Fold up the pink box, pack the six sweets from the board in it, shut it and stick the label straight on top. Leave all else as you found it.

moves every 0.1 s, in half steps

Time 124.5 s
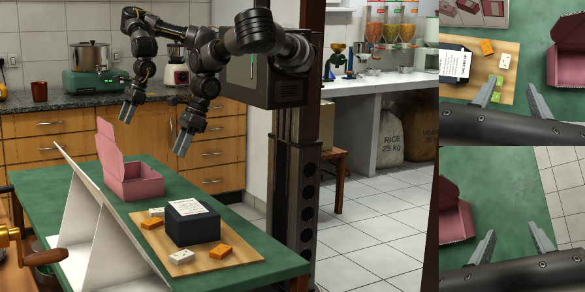C514 R406609752463591480453500588060e409518814 L465611636463591481470508595054e520518604

L467572454511502496500
L465572453509502497500
L465572453508502497500
L467564460508500497500e500548494
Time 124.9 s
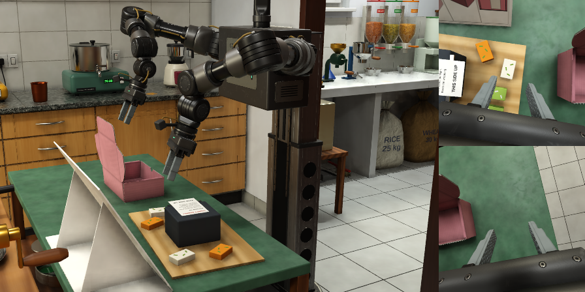C514 R406609751463591480453500588060e409518814 L459624628465593487470503595054e523531600

L481540475504500501500e499524498
L492516490e500506500
Le504500499
hold
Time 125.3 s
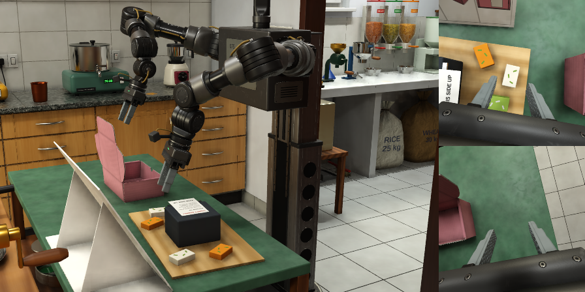C514 R406609752463591480453500588060e409518815 L456631623466593489471500596054e523534600

hold
L497534499
L495566498500502500500
L495578498
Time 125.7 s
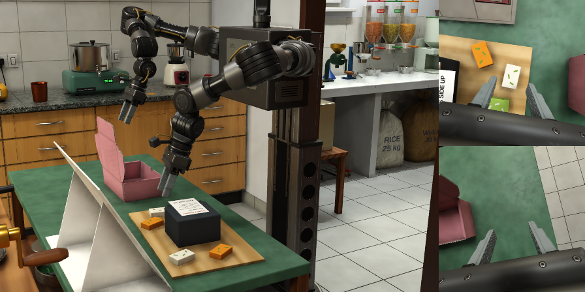C514 R406609752463591480453500588060e409518814 L455637623466593489471500596054e522539600

L497566499500502500500
L500550500
L503538501
L500520500
